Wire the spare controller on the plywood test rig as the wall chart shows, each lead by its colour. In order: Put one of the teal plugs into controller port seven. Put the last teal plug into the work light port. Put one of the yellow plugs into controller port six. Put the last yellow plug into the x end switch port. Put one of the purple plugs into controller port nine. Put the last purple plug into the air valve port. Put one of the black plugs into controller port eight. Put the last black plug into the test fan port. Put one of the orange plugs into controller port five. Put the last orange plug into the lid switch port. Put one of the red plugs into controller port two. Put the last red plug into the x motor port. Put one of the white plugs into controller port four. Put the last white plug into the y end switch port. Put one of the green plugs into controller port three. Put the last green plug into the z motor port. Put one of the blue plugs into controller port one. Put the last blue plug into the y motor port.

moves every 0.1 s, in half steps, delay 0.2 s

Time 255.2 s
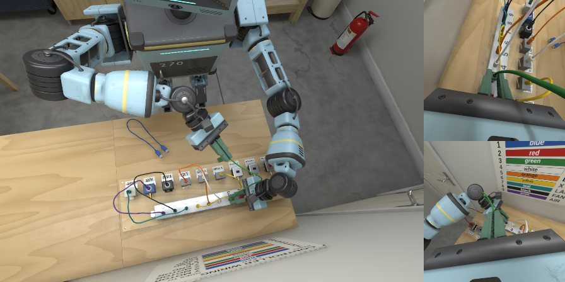C570 R525663295563550441432500427003e414623333 L535724271434574486480500598013e581684355

hold
hold
hold
L502504501
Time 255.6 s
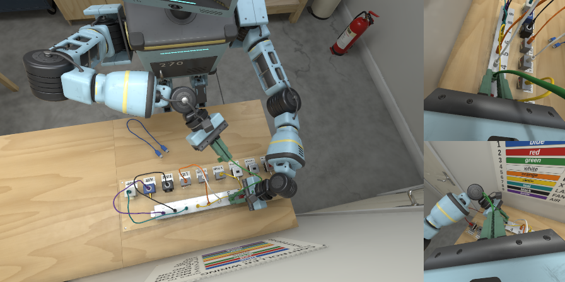C570 R525663295563550441432500427003e414623333 L535725271434574486479500598013e581685355

L502508504
L502512504
L500514500
L498514499
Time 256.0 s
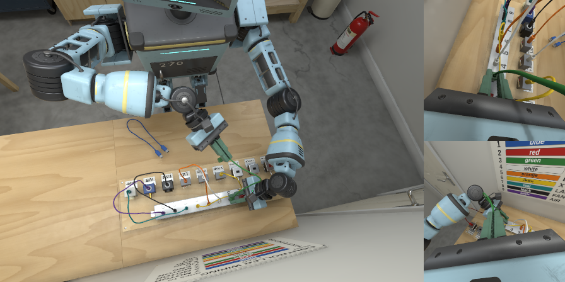C570 R525663295563550441432500427003e414623333 L535726272434574486479500598013e582685355

L500512500
L500510500
L500508500
hold
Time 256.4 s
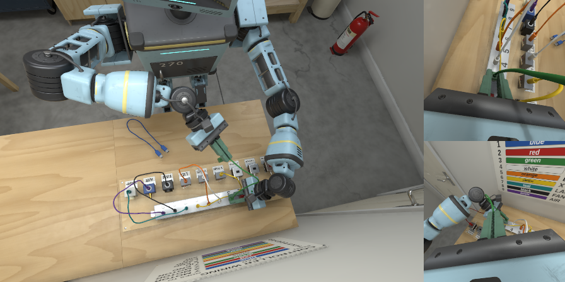C570 R525663295563550441432500427003e414623333 L535728272434574487480499598013e581686356

L501506498501500498500
hold
hold
L501508498500500497500
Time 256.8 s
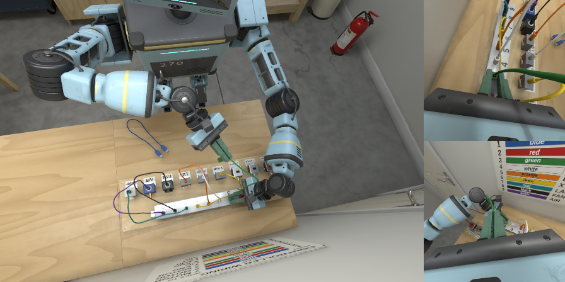C570 R525663295563550441432500427003e414623333 L535729272434574487480499598013e581687356

L501514498
L501520498500500497500
L501522498500500497500
L501526498
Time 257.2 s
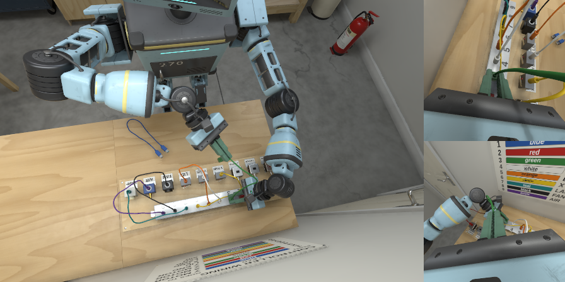C570 R525663295563550441432500427003e414623333 L535730272434574487480500598013e581687355

L501530498
R501500496 L502522497
hold
L502514497
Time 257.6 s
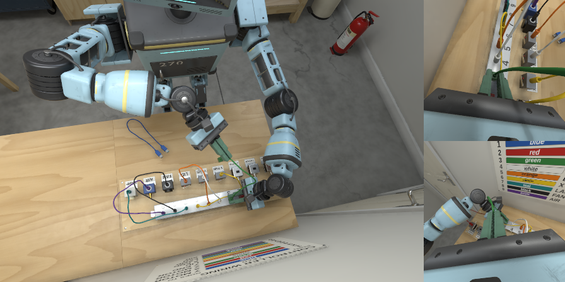C570 R525663295563550441432500427003e414623332 L535731272434574487480500598013e580688355

L501506498501500498500
L501504498
hold
hold
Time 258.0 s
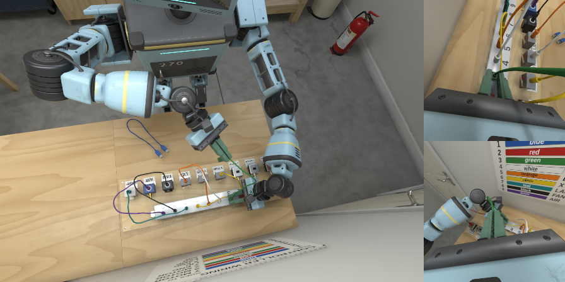C570 R525663295563550441432500427003e414623332 L535731272434574487480499598013e580688355

hold
hold
L501504498500498500517
hold
hold
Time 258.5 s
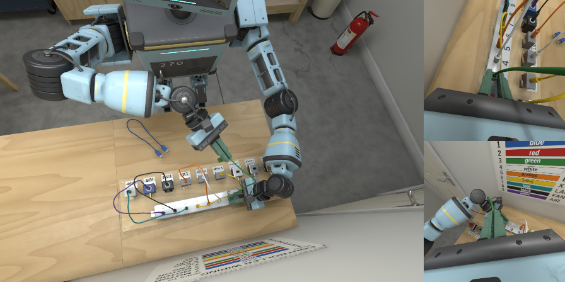C570 R525663295563550441432500427003e414623333 L535731272434574487480499598013e580688355

hold
L504494501
L515482503
L534462507
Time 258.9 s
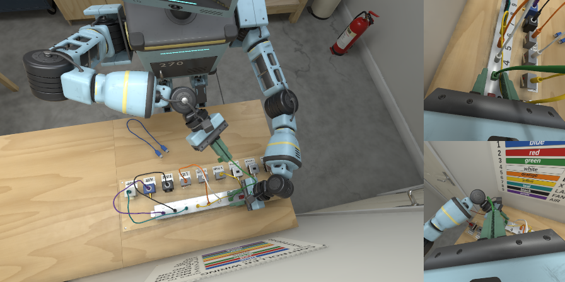C570 R525663295563550441432500427003e414623333 L535732272434574487480499598030e580688356

L555438512
L568424514
L570420515500496500500e546458518
L556420522500490500513
